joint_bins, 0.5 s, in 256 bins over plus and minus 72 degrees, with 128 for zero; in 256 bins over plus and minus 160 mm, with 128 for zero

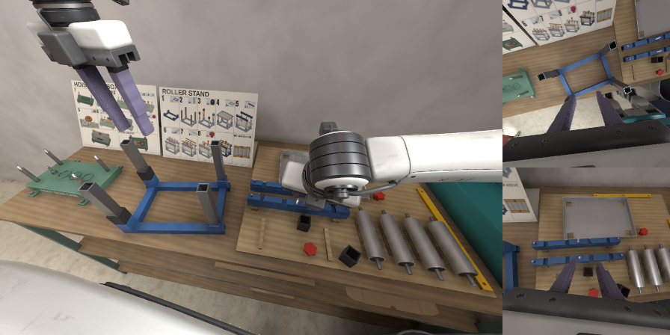R joints 102 21 -100 121 -110 89 108, 437 -56 158, 46 -6 -89, -12 -99 1, 49. L joints 127 65 -94 104 -67 114 -137, 380 340 339, 0 0 -100, 0 -100 0, 50. Torso joints 396. Base. Head 15 45. Camera 148 21 527, 68 19 -71, 27 -96 0

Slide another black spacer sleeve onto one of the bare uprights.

118 135 115 133 111 116 126 97 128 128 128 128 128 128 128 100 127 128 128 128 128 128
